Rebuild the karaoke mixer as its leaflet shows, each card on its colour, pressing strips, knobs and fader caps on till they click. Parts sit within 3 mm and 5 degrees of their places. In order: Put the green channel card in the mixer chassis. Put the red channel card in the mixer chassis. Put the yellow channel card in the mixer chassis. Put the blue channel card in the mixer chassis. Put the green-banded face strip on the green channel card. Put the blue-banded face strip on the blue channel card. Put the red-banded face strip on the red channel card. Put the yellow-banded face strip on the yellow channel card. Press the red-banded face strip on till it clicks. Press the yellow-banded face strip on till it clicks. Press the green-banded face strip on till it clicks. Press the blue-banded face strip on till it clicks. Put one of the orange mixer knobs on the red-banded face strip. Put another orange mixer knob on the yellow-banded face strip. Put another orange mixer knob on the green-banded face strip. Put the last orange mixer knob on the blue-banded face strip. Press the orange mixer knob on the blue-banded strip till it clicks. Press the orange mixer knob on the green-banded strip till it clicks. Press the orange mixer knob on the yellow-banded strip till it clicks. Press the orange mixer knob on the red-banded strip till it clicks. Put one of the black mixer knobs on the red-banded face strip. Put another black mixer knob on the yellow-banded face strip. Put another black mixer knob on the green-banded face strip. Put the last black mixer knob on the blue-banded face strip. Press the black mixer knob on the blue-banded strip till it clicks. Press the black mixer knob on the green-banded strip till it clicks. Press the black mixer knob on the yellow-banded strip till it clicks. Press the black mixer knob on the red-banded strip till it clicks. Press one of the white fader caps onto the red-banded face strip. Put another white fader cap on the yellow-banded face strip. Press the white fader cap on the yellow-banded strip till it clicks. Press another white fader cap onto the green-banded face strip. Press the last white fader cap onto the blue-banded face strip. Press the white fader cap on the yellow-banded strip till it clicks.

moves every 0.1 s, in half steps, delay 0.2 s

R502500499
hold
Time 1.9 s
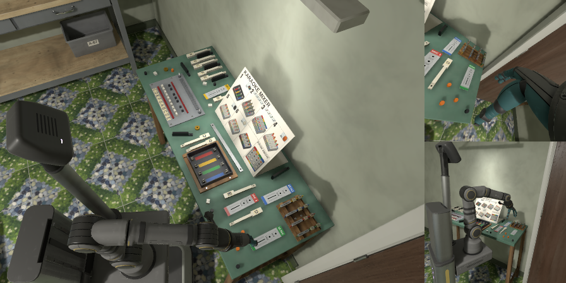C559 R526753300500600500600500504081t513490603i520589604m505590605e423695295

Ri501500500
Rm501500500
Ri502500500m502500500
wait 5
B502505500
B507517500
B513529500
B516534500
B513529500
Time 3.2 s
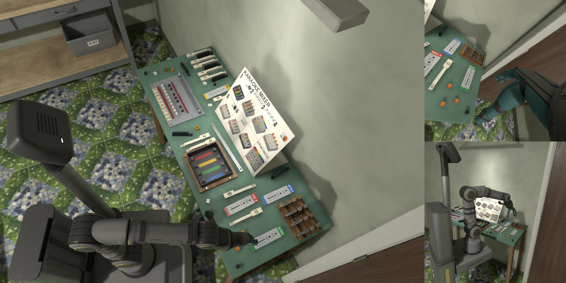C559 R528753306500600500600500504081t513490603i520589604m505590605e425695302

B507515500
hold
B500500500
B501502500
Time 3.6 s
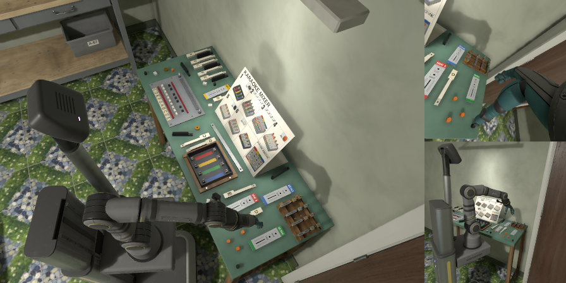C559 R532753316500600500600500505081t513490603i520589604m505590605e428695310

B501503500
B502504500
B502504500
B502505500
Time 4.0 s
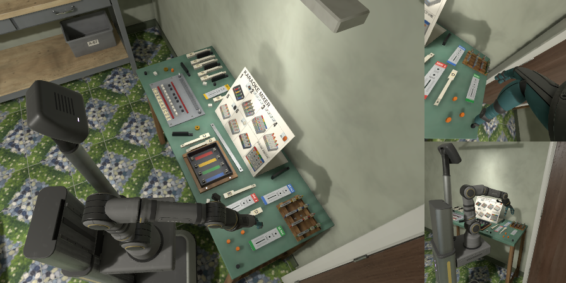C559 R532753316500600500600500504081t513490603i520589604m505590605e429695311

B502506500
B503507500
B504508500
B504508500
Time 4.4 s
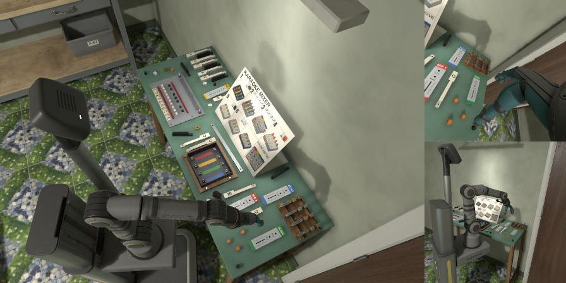C559 R533753318500600500600500504081t513490603i520589604m505590605e430695313

B504508500
B504509500
B504510500
B504510501
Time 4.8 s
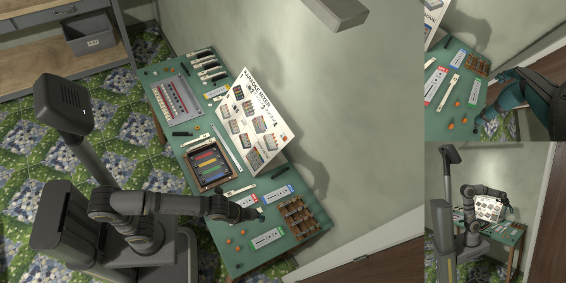C559 R535753322500600500600500504081t513490603i520589604m505590605e431695317

B504510501
B505510500
B505510500
B504510500
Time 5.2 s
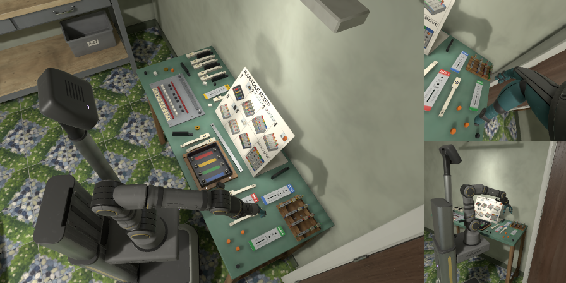C559 R536753326500600500600500505081t513490603i520589604m505590605e433695321

B504510500
B505510500
B505509500
B504509500
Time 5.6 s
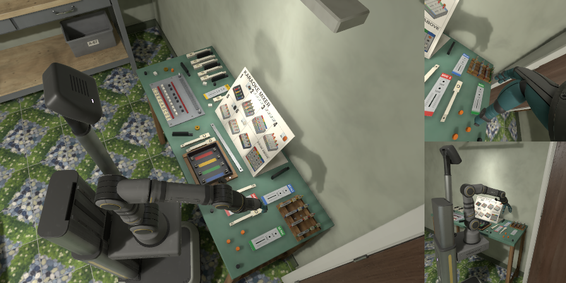C559 R538753331500600500600500505081t513490603i520589604m505590605e434695326

B504509500
B504509500
B503508500
B503507500
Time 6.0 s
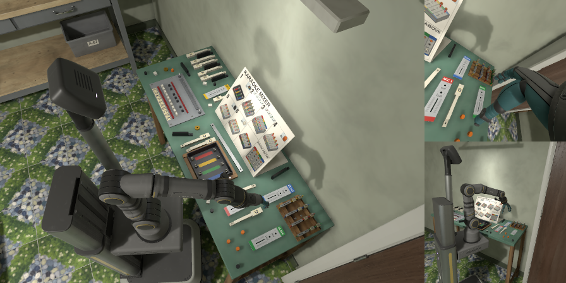C559 R539753334500600500600500505081t513490603i520589604m505590605e436695330

B503507500
B503506500
B502505500
B502505500
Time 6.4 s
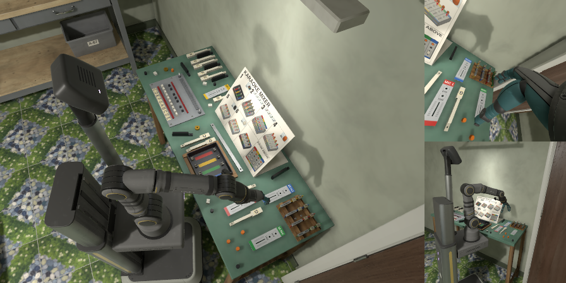C559 R541753338500600500600500505081t513490603i520589604m505590605e437695332

B502504500
B502503500
hold
B500501500
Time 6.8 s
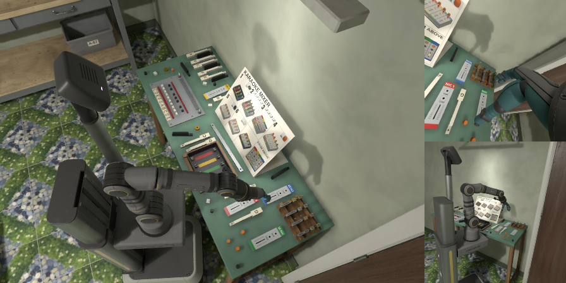C559 R541753339500600500600500505081t513490603i520589604m505590605e438695334

hold
hold
hold
hold
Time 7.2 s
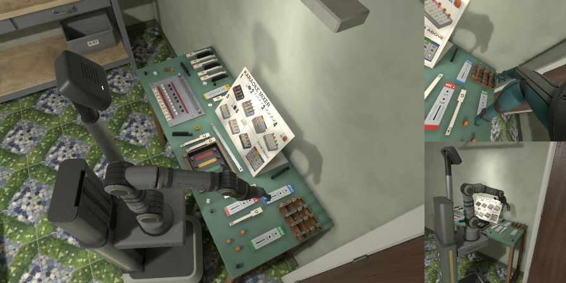C559 R541753340500600500600500505081t513490603i520589604m505590605e438695334

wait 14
R514492496500508500500t500501500i500496501m500498500
R528484492500516500500t500507501i500490501m500493500
R550488485500528500500t500511501i500486501m500488500
R568498481500538500500t500515501i500488500m500488500
R580510478500546500500t500513500i500489500m500488500
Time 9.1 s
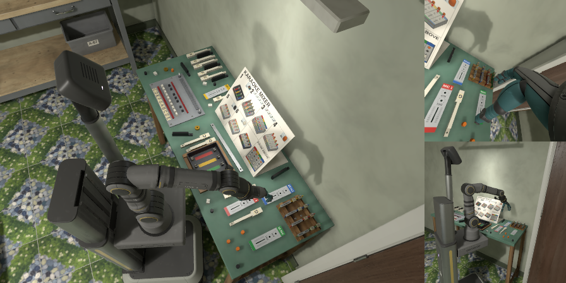C559 R546751338500600500600500495069t513498604i520577606m505581605e441695335

R586516474500550500500t500512500i500489500m500488500
R587518473501550497500t500512500i500488500m500488500
R588520475501550497500t500513500i500489500m500488500
R588522475499550498500t500511500i500488500m500488500
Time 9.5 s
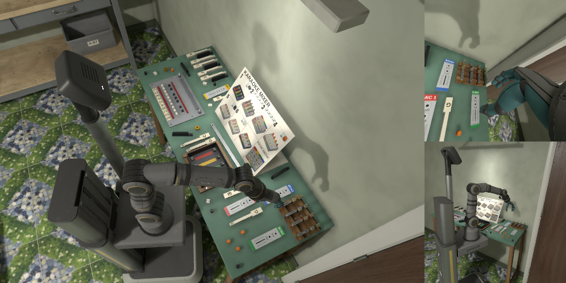C559 R559753334499600500595501469041t513512605i520564606m505567605e454695336

R588522475499552498500t500510500i500494500m500489500
R588522475499552498500t500503500i500495500m500495500
R586524474499552498500t500503500m500496500
R586526474499550498500t500504499i500496499m500498499
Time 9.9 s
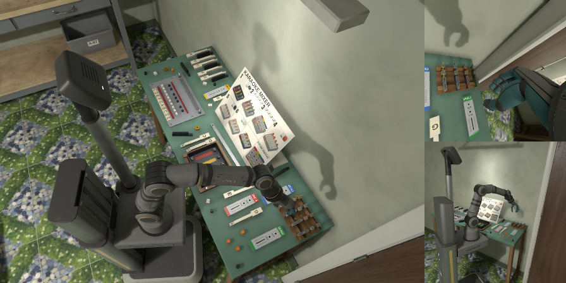C559 R573757330499600501583501444021t513522605i520555606m505556605e470698336

R586532474499550498500t501516495i499491497m500492497
R588542475499550498500t500502499i500498499m500499499
R587556476499550498500t501511497i499495499m500494498
R580580478499548498500t499494503i501505502m500503502
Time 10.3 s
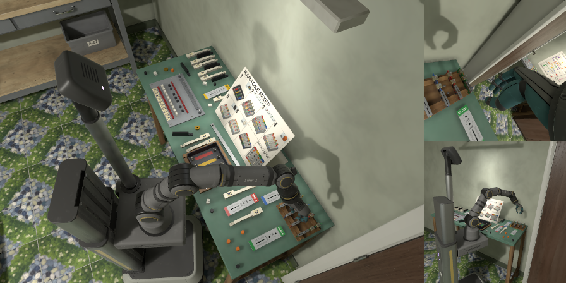C559 R584761327499600501567501426006t513531602i519549604m505551604e487708338

R574600479499544498500t500495502
R558618483499534498500
R541624486499524498500i500502500
R523608492499514498500
